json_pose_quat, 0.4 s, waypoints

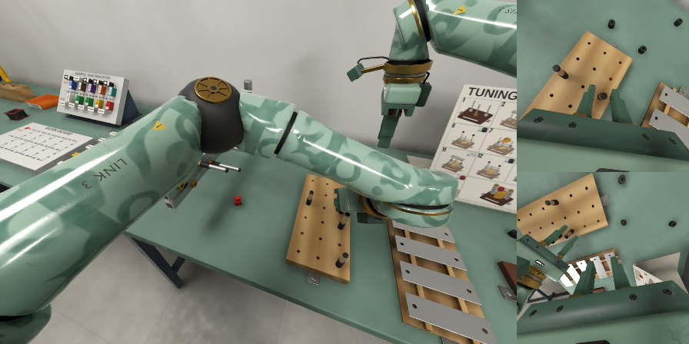R 641 -139 198, -6 -14 -99, 99 -16 -4, 28. L 550 -95 63, 55 17 -82, 29 -96 0, 28. Base. Head 17 43. Camera 212 24 432, 70 22 -68, 29 -96 0
{"right": {"position": [0.641, -0.139, 0.198], "rotation": [0.034, 0.757, 0.649, -0.071], "gripper": 0.028}, "left": {"position": [0.550, -0.095, 0.063], "rotation": [0.044, -0.943, -0.141, -0.299], "gripper": 0.028}, "base": [0.000, 0.000, 0.000], "head": [0.299, 0.750]}

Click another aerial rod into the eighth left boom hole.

{"right": {"position": [0.640, -0.139, 0.198]}, "left": {"position": [0.549, -0.094, 0.062], "gripper": 0.000}}
